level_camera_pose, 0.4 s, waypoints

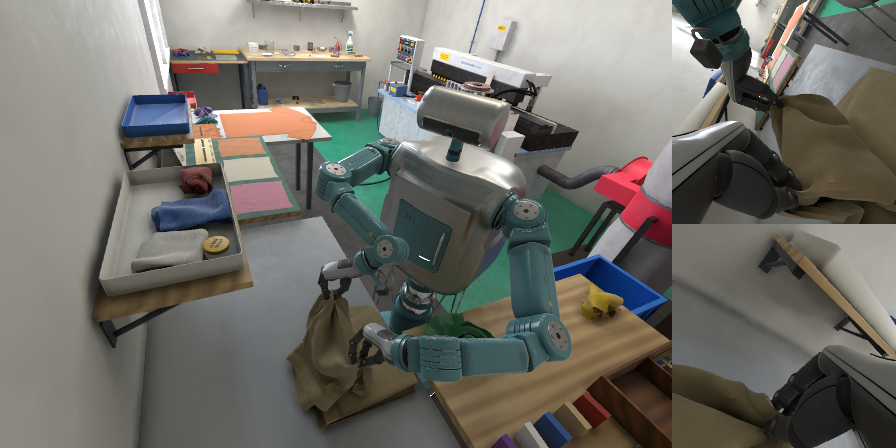R 32 660 572, -15 99 2, -97 -16 17, 0, tips 14 34 125, 22 50 125, 4 49 126. L 106 661 391, -35 93 -3, 49 16 -86, 0, tips 10 -40 124, 21 -48 125, 1 -52 127. Base. Camera 860, 4 59 80, 100 -7 0
R508665393485599502403484517000t500500500i500500500m500500500 L526665348465593497549516414000t500500500i500500500m500500500 B500500500

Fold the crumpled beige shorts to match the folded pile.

R513669395486599502402486517000t506536483i496479489m501487493 L532669350467595498549515414000t509467483i497522489m504513493
